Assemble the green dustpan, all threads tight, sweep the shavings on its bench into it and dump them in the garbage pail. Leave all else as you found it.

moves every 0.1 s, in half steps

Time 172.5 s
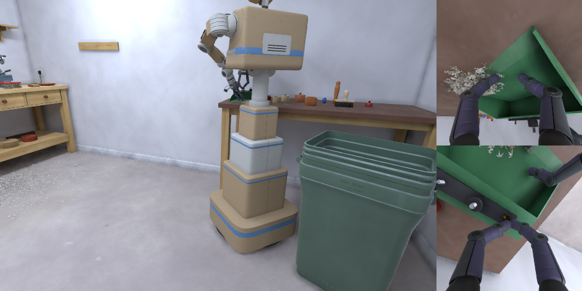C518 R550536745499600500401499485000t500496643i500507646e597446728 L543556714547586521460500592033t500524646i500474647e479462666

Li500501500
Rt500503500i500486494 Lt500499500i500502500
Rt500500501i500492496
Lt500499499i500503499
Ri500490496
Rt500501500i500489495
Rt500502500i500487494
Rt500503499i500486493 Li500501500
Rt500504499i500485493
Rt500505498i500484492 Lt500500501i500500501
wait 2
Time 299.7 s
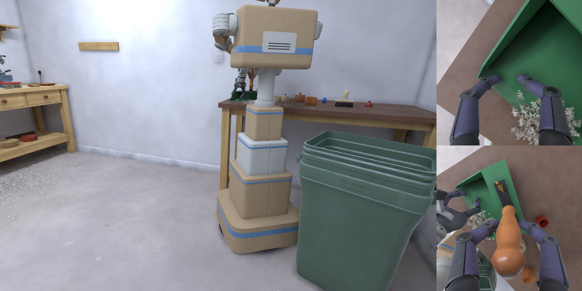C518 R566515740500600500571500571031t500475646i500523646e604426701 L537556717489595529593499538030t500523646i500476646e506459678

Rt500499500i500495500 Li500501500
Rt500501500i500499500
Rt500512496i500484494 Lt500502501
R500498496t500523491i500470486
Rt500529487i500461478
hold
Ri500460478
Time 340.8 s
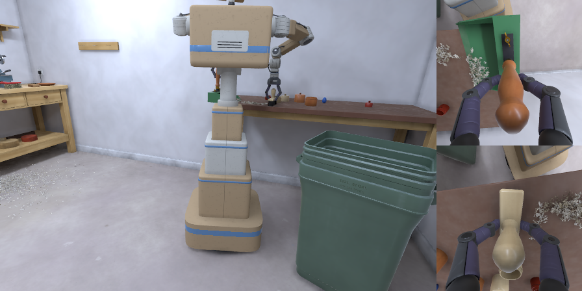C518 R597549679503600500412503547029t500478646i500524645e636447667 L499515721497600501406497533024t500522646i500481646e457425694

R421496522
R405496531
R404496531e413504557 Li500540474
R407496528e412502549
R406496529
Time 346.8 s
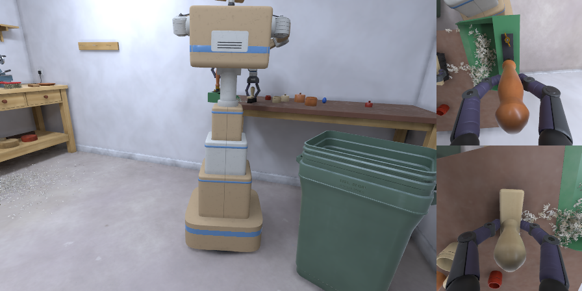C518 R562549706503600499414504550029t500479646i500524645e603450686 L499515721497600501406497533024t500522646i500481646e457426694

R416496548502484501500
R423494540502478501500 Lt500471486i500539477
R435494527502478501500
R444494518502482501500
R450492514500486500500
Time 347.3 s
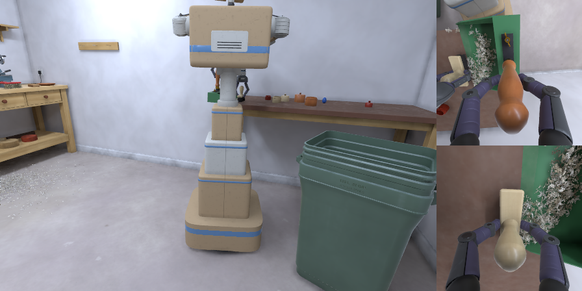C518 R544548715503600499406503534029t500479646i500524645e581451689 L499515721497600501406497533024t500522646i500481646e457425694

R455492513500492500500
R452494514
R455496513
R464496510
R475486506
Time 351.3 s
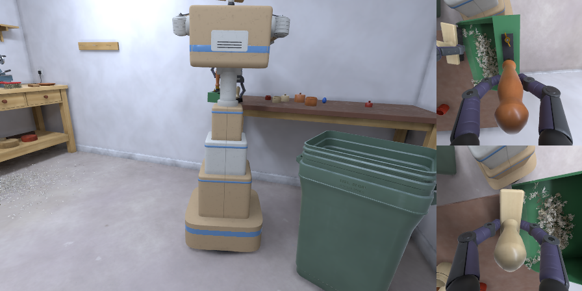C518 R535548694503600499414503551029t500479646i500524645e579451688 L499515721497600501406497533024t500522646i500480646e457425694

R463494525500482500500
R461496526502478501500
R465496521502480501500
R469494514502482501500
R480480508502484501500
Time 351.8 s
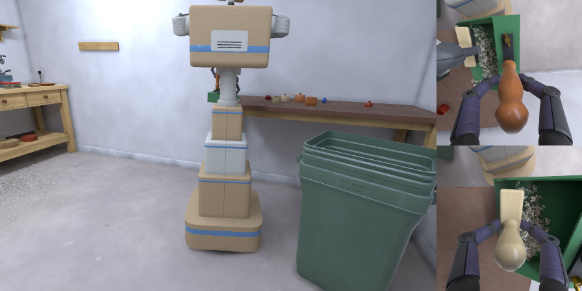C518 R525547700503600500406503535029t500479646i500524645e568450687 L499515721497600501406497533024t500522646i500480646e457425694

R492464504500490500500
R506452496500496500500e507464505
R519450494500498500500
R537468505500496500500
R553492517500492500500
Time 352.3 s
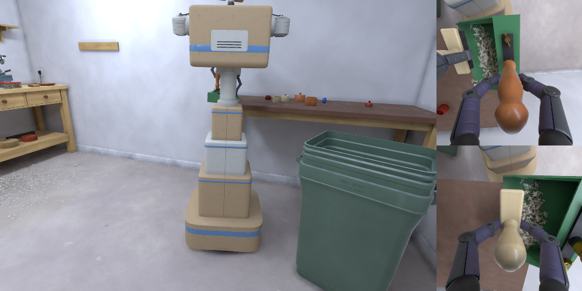C518 R530538702503600500405503530029t500479646i500524645e571442688 L499515721497600501406497533024t500522646i500481646e457425694

R574502531500486500500
R588506539500484500500 Lt500470485i500538479
R596506542500484500500
R594506539500484500500
R576504532500486500500
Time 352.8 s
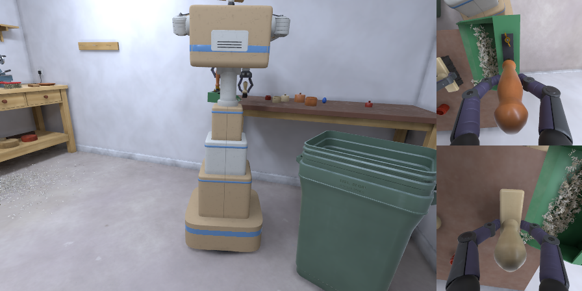C518 R554540713503600500401503515029t500479646i500524645e589441689 L499514721497600501406497533024t500521646i500480646e457425694

R561502527501488498500
R534500512
R510498502
hold
hold
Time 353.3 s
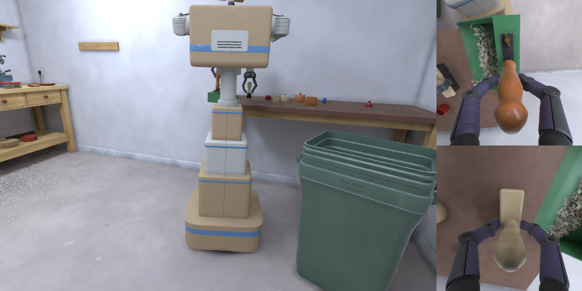C518 R560541716504600500401503511029t500479646i500524645e594441688 L499514721497600501406497533024t500521646i500480646e457425694

R486514503500494500500
R475530510500490500500
R478534507500492500500
R486526503
R479514505
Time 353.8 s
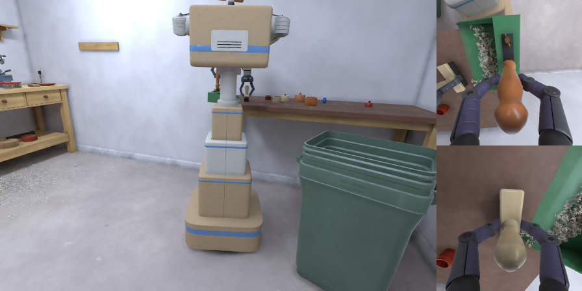C518 R555549718503600500400503506029t500479646i500524646e587447689 L499515721497600501406497533024t500521646i500480646e457425694

R468502507
R463494508
R461492507502504501500
R460492504502512501500
R452494502500516500500 L501494496
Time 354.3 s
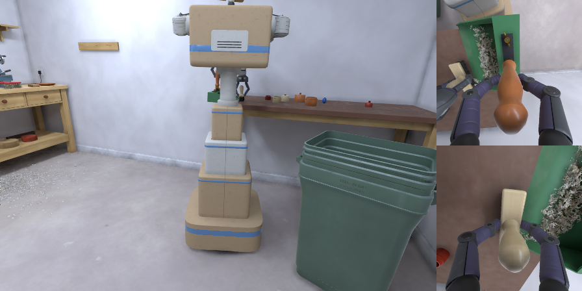C518 R545548721504600500401504513029t500479645i500525646e577449688 L498514721497600501405497532024t500521646i500480646e457425694

R446494502499518502500
R442494502501520503500
R453496500502520501500
R458496497501518503500
R477482498502512501500
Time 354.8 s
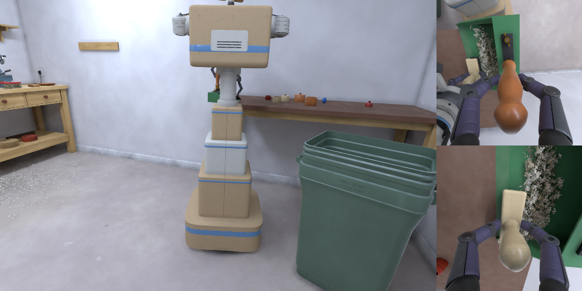C518 R532547722503600500405503530029t500479645i500525646e563453685 L499515721497600501405497532024t500521646i500480646e457425694

R494464493500506500500
R505446487
R518440481
R534456476e554462516
R551476472
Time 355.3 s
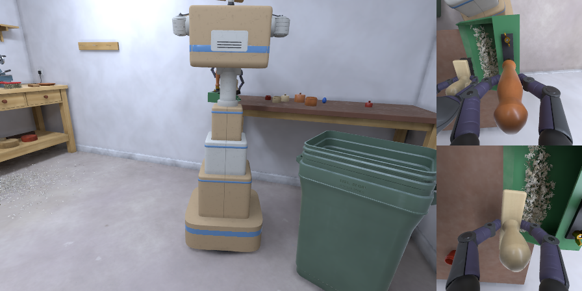C518 R537536718504600500405503531029t500479645i500525646e571444688 L499515721498600501405497532024t500521646i500480646e457425694

R568482465
R580480463e592476504
R587480460e591468495
R583482460e581472489
R566484467
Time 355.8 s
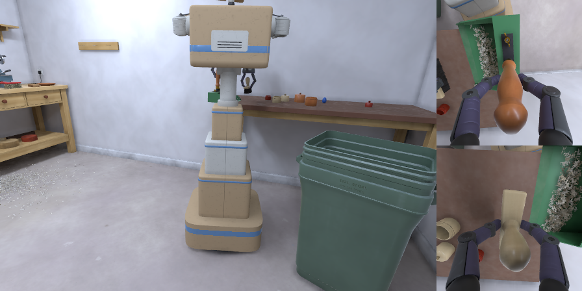C518 R558532709503600500405503531029t500479645i500525646e596436688 L499514721497600501405497533024t500521646i500480646e457425694

R542488477
R524492487
R512494491
hold
hold
hold
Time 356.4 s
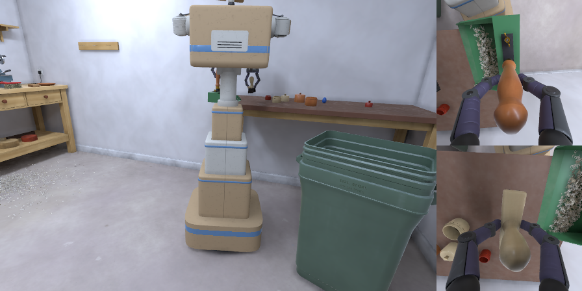C518 R563531707503600500405503531029t500479645i500525646e603435686 L499514721497600501405497533024t500521646i500480646e457425694

R516472485 L492490497501500498500
R536444473 L487486500498500493500
R550420463e553430466 L483480500497500490500
R559404456e562418453 L478476501496500488500
R563398451e561416439 L478472501496500488500
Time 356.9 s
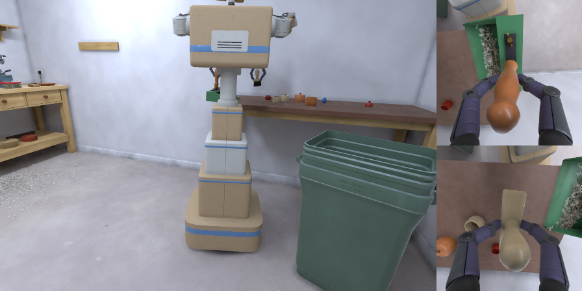C518 R573515700503600500405503531029t500479645i500525646e615422679 L496512721504600500405504532024t500520645i500479647e450424695

R565396451e560420428 L480468503498500489500
R565400451e551424421 L482466504498500489500
R562402453e546434417 L482464504495500490500t500473487i500541477
R546436462e534464442 L482464502495500490500
R528476476e520492473 L482464502495500490500
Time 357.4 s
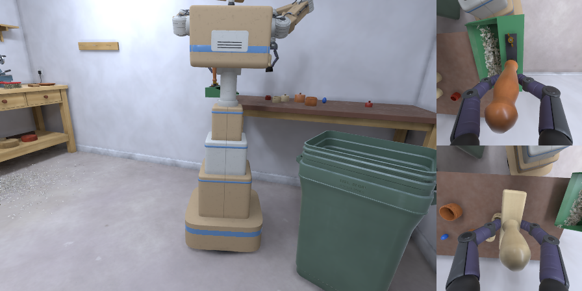C518 R590492689503600500405503531029t500479645i500525646e630405659 L491504723513599497406513532024t500520645i500479647e440421694

R512500490 L484472503497500490500
R501506496 L489482502498500493500
R499504497 L494486500
L497488497499500497500
L497490497
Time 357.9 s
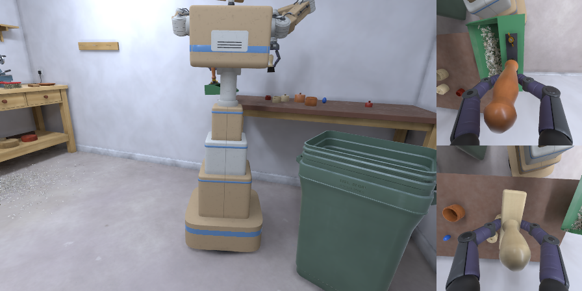C518 R592493688503600499405503531029t500479645i500525646e631406658 L489501724518598495407518532024t500520645i500478647e436420693

hold
hold
hold
hold
L500494496
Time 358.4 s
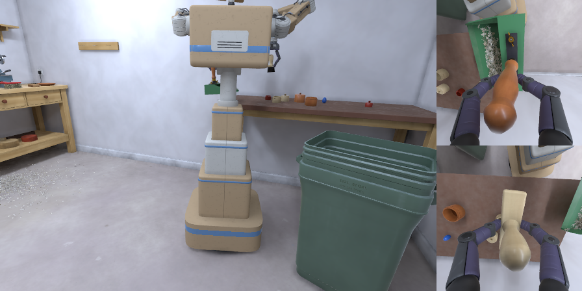C518 R592493688503600499405503531029t500479645i500525646e631406658 L489501724518598495407518532024t500520645i500478647e436420693

L500496496
hold
Li500542475
hold
hold
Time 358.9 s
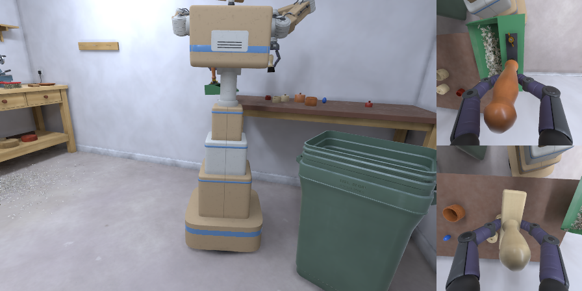C518 R592493688503600499405503531029t500479645i500525646e631406658 L489501724518598495407518532024t500520645i500478647e436420693

Ri500459479
hold
hold
hold
R497472497 L471482485
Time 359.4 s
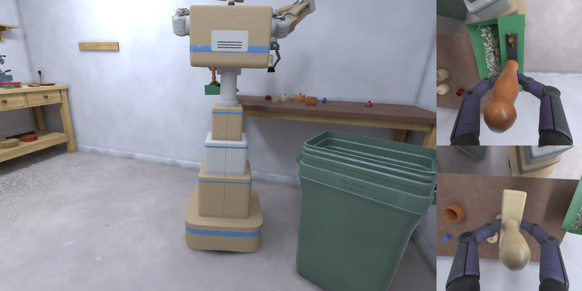C518 R592493688503600499405503531029t500479645i500525646e631406658 L489501724518598495407518532024t500520645i500478647e436420693

R497448497e490470481 L442468472
R495450496e486464480 L414456462500500500500e422464469
R495466496e488474487 L396450453e414456456
R497478497 L393446450499500502500e414458445
R499488497 L395446451499500502500e419462436
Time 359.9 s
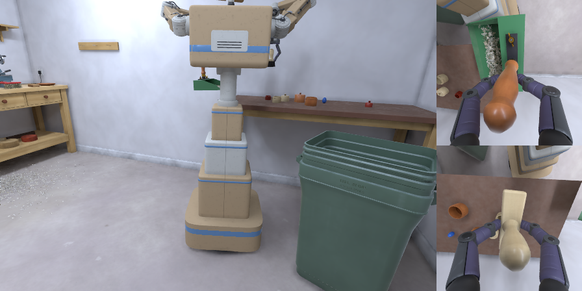C518 R591483688503600500405503531029t500479645i500525646e629399653 L467491714517599496407517532024t500520645i500478647e414412682

R501494498 L395446451499500502500e424464429
L402452453e434470429
L428474465e456488452
L459498478499500502500e478502479
L483510489t500474488e494506498
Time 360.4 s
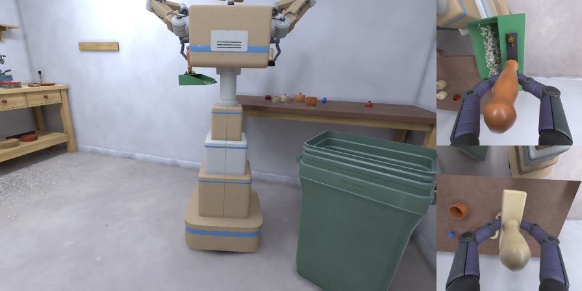C518 R591483688503600499405503531029t500479645i500525646e629399653 L446484703515599497407516532024t500520645i500478647e398407667

L497508497
hold
L501496496
R501496496
hold
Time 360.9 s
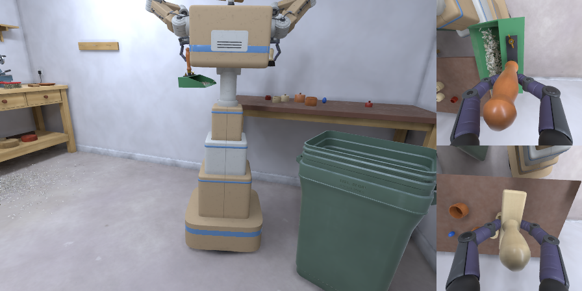C518 R591483688503600499405503531029t500479645i500525646e629399653 L445486703515599496406515532024t500520645i500478647e397408667

hold
hold
R501498496 L503492499
R503498497 L504492500
R503498497
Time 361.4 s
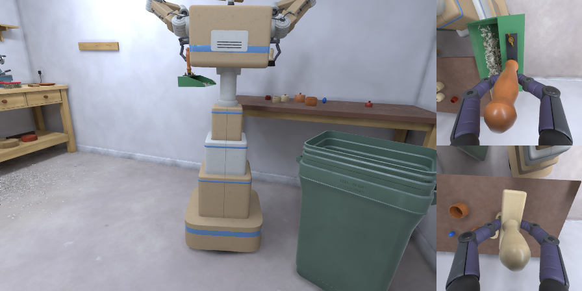C518 R591483688503600499405503531029t500479645i500525646e629399653 L445486703515599496407515532024t500520645i500478647e397407667

hold
hold
hold
hold
hold
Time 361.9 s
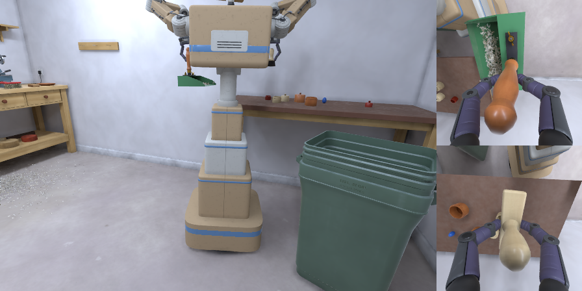C518 R591483688503600499405503531029t500479645i500525646e629399653 L445486703515599496407515532024t500520645i500478647e397407667

Lt500475489i500543474
hold
hold
hold
hold
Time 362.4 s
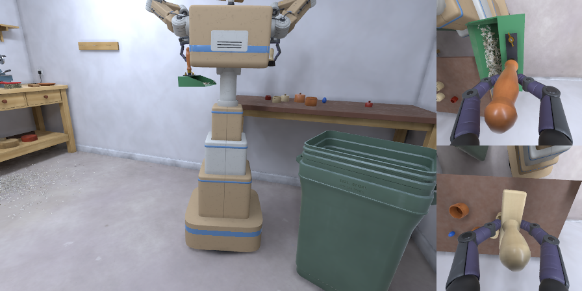C518 R591483688503600499405503531029t500479645i500525646e629399653 L445486704515599496407515532024t500520645i500479647e397407667

hold
hold
hold
hold
hold
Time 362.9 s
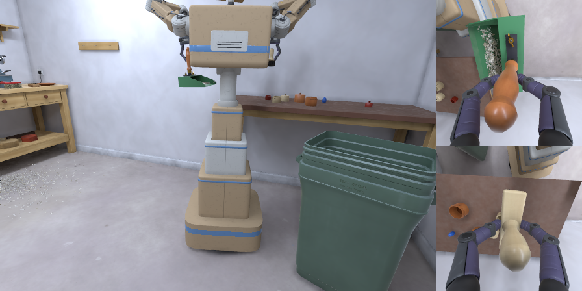C518 R591483688503600499405503531029t500479645i500525646e629399653 L445486704515599496407515532024t500520645i500479647e397407667

hold
hold
hold
hold
hold
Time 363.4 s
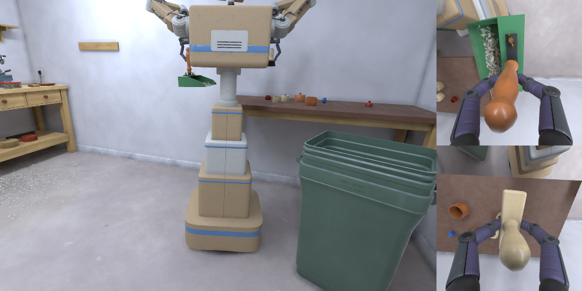C518 R591483688503600499405503531029t500479645i500525646e629399653 L445486704515599496407515532024t500520645i500479647e397407667

hold
hold
hold
hold
hold
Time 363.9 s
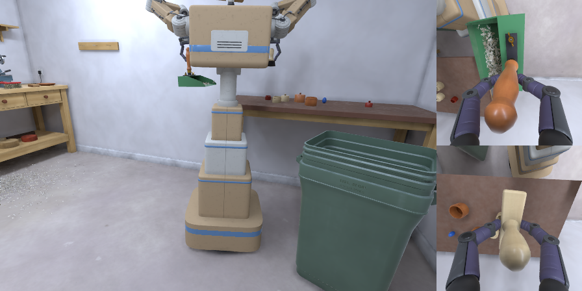C518 R591483688503600499405503531029t500479645i500525646e629399653 L445486704515599496407515532024t500520645i500479647e397407667

hold
hold
hold
hold
hold
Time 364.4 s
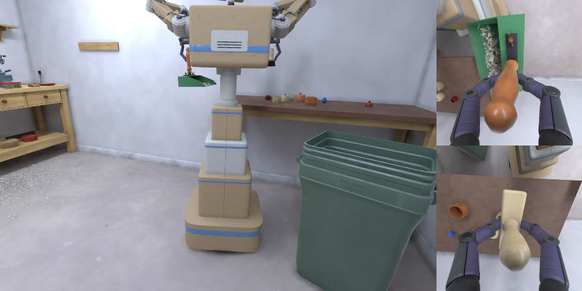C518 R591483688503600499405503531029t500479645i500525646e629399653 L445486704515599496407515532024t500520645i500479647e397407667

Li500543473
hold
hold
hold
hold
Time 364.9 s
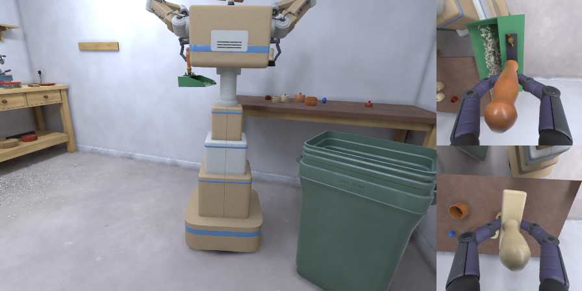C518 R591483688503600499405503531029t500479645i500525646e629399653 L445486704515599496407515532024t500520645i500479647e397407667

B497500498
B492500495
B485501492
L501492492 B477501488
Rt500527487i500458478 B470502483
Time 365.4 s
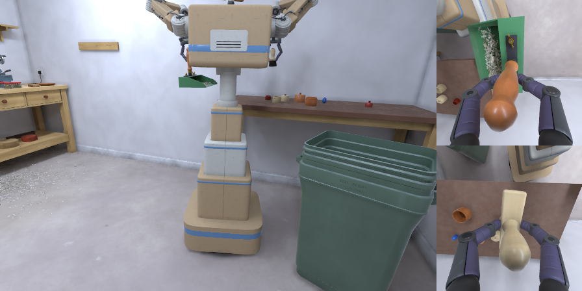C518 R593483680503600499406504534029t500479645i500525646e630399644 L447486699514599496407515534024t500520645i500479647e398407663

B464502479
B459502476
B454503473
B448503470
B443503468
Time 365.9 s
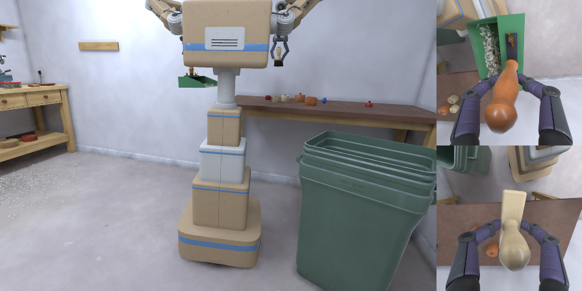C518 R595483649503600499410503542029t500479645i500525646e628399609 L452486682514599494411515543024t500520645i500479647e400407651

B439504465
B434505463
B431505461
B429505460
B429505459
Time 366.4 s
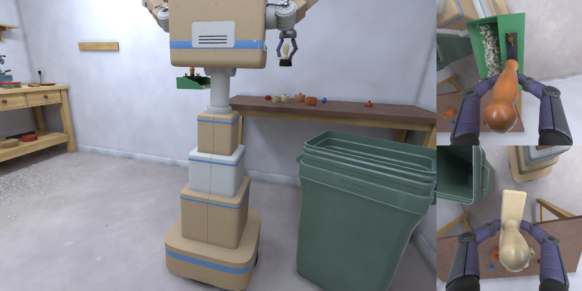C518 R593483601503600499416503555029t500479645i500525646e620399558 L456486654513599493418515555024t500520645i500479647e400407631

Lt500476490i500543472 B429505459
B428505459
B429505460
B430505459
B434505462
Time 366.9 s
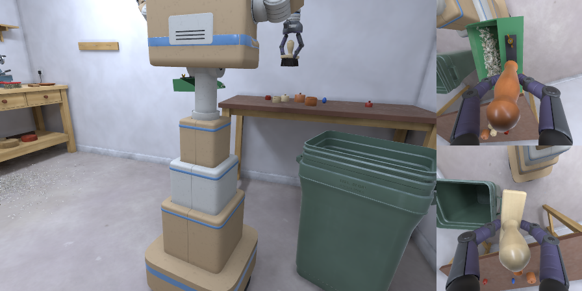C518 R583483550503600498426503567029t500479645i500525646e604399504 L456486624512599491428515567025t500521646i500479647e398407611

B435505463
B438504465
B443504467
B448504470
B453503473
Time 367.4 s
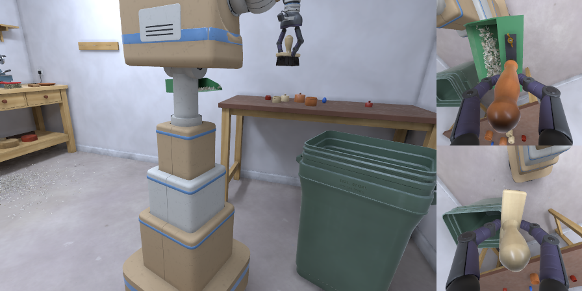C518 R569483510503600498435503576029t500479645i500525646e583399461 L453486599511599489437515576025t500521646i500479647e393407594

B457502476
B463502479
B470502483
B477501486
B485501491
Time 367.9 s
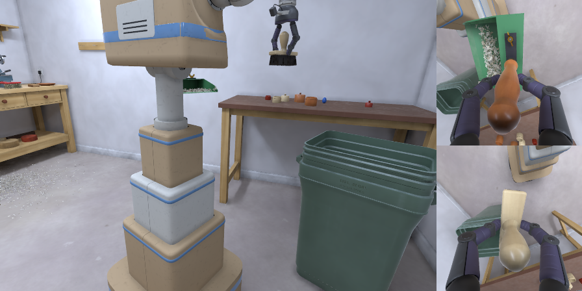C518 R558483487503600498441503581029t500479645i500525646e569399438 L449486585510599489443515581025t500521646i500479647e390408584

B491500495
B497500497
B501500495
B504499490
B506498484
